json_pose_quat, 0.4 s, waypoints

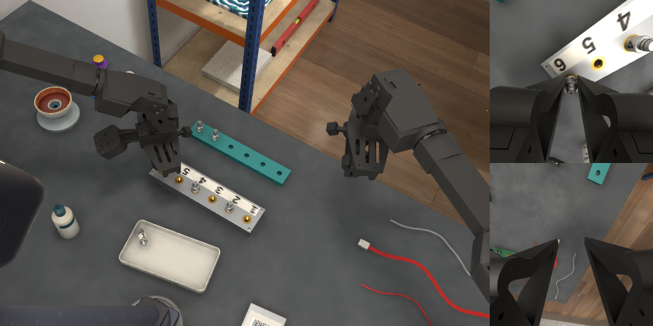R 351 -196 189, 1 0 -100, 96 28 1, 33. L 282 140 42, 0 0 -100, -69 -72 0, 14. Camera -163 -172 882, 52 17 -84, 41 -91 8
{"right": {"position": [0.351, -0.196, 0.189], "rotation": [0.003, 0.599, 0.801, 0.005], "gripper": 0.033}, "left": {"position": [0.282, 0.140, 0.042], "rotation": [0.002, -0.928, 0.374, 0.000], "gripper": 0.014}}

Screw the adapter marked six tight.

{"left": {"position": [0.283, 0.140, 0.042], "rotation": [0.002, -0.955, 0.296, 0.000], "gripper": 0.029}}
